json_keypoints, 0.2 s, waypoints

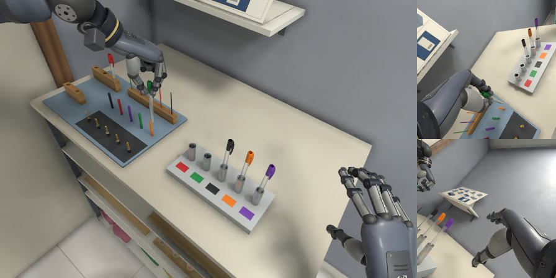R 542 -254 181, 67 60 -43, 32 28 90, 96, tips 15 -12 123, 21 106 124, 4 106 125, -13 107 122, -28 104 102. L 528 200 201, 2 -1 -100, -88 48 -3, 2, tips 15 -37 124, 24 -52 126, 6 -55 125, -10 -41 61, -21 -40 55. Base. Camera 214 -183 553, 58 38 -72, 61 -79 8
{"right": {"points": [461.1, -326.6, 232.3, 523.4, -270.5, 128.7, 560.3, -237.5, 233.6], "thumb": [15.0, -12.1, 123.1], "index": [21.1, 105.7, 124.2], "middle": [4.0, 106.4, 125.3], "ring": [-12.5, 106.7, 121.6], "little": [-28.2, 104.4, 102.2]}, "left": {"points": [525.0, 202.0, 320.9, 518.3, 205.7, 200.6, 537.2, 195.3, 201.2], "thumb": [15.1, -36.6, 124.2], "index": [23.8, -51.6, 125.6], "middle": [6.4, -54.6, 125.4], "ring": [-9.7, -40.9, 60.8], "little": [-21.0, -40.3, 54.6]}, "base": [0.0, 0.0, 0.000]}

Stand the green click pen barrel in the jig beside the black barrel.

{"right": {"points": [460.8, -325.7, 232.5, 523.7, -269.7, 129.2, 560.0, -236.7, 234.3], "thumb": [14.9, -12.0, 123.1], "index": [21.1, 105.6, 124.2], "ring": [-12.6, 106.7, 121.6]}, "left": {"points": [535.3, 101.2, 326.2, 531.3, 104.1, 205.9, 546.7, 91.5, 206.7], "thumb": [15.4, -41.4, 123.0], "index": [24.1, -49.9, 125.0], "middle": [6.3, -52.6, 124.4], "ring": [-9.8, -40.7, 61.0], "little": [-20.6, -40.3, 54.5]}, "base": [-0.2, 0.0, 0.000]}
